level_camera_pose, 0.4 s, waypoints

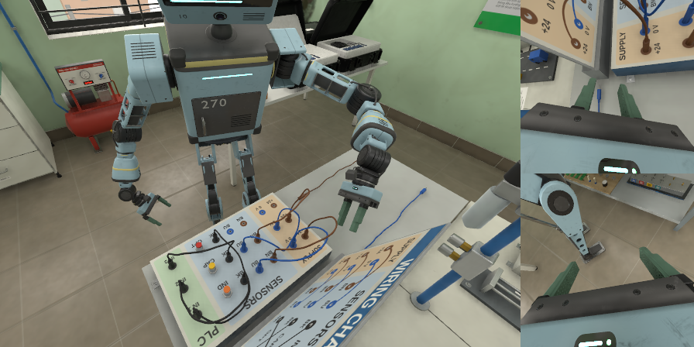R -478 1031 767, 68 73 -6, -14 5 -99, 110. L 272 581 406, -35 68 -64, -42 50 76, 41. Base. Camera 1512, 2 69 73, 100 -3 0
R380758442568573494486505401110 L568645352465568436458550576041 B500500500

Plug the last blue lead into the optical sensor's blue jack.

L577651342459565437424514564041
